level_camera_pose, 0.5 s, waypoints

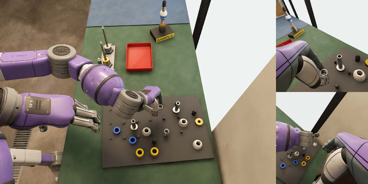R -175 425 173, 0 100 0, 98 0 18, 96, tips 15 -12 123, 21 106 124, 4 106 125, -13 107 122. L 57 705 351, 34 94 -8, -31 3 -95, 6, tips 15 -31 125, 16 -60 126, 7 -44 66, -10 -41 58. Base. Camera 806, -3 86 51, 100 4 0
R456606293500600500598500518096t500500500i500500500m500500500r500500500 L514676338534594492469503405006t500500500i500500500m500500500r500500500 B500500500

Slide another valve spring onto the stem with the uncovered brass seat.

L494666359534594496481503402000t501491498i501508498m500500498
